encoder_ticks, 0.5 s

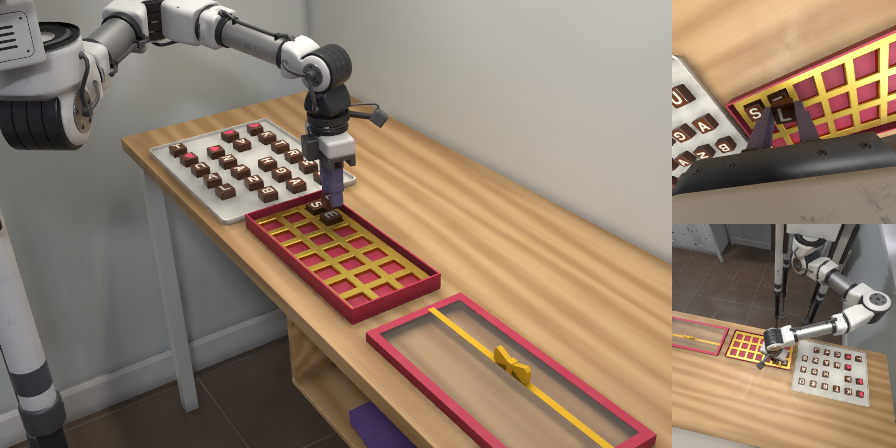R joints -53 97 97 120 -93 -81 -57, 661 -46 64, 0 0 -100, -16 -99 0, 29. Torso joints 603. Base. Camera 62 -1114 706, 43 76 -50, 86 -51 -4
1444,3151,3146,3410,994,1129,1404,29,603,0,0,2048

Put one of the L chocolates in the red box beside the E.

1507,3144,3155,3398,1000,1137,1235,27,602,0,0,2048
